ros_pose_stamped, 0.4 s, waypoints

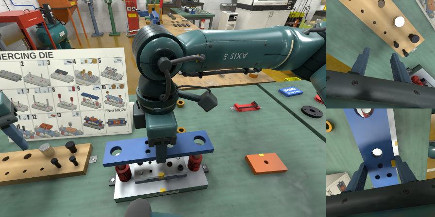R 317 -32 147, 0 0 -100, -100 0 0, 56. L 348 297 150, 1 1 -100, 49 -87 0, 44. Base. Head -8 40. Camera 114 -12 427, 76 -11 -64, -14 -99 0
right_pose: {position: {x: 0.3171, y: -0.0316, z: 0.1466}, orientation: {x: -0.709, y: 0.706, z: -0.001, w: 0.002}}
right_gripper: {position: 0.0559}
left_pose: {position: {x: 0.3475, y: 0.2974, z: 0.1503}, orientation: {x: -0.967, y: -0.253, z: -0.003, w: 0.003}}
left_gripper: {position: 0.0439}
base: {forward: 0.0000, left: 0.0000, turn_left: 0.000}
head: {pan: -0.140, tilt: 0.698}

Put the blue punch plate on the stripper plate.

right_pose: {position: {x: 0.3165, y: -0.0313, z: 0.1444}, orientation: {x: -0.707, y: 0.707, z: -0.004, w: 0.002}}
right_gripper: {position: 0.0459}
left_pose: {position: {x: 0.3469, y: 0.2974, z: 0.1504}, orientation: {x: -0.967, y: -0.254, z: -0.002, w: 0.006}}
base: {forward: -0.0003, left: -0.0001, turn_left: 0.000}
head: {pan: -0.138, tilt: 0.699}
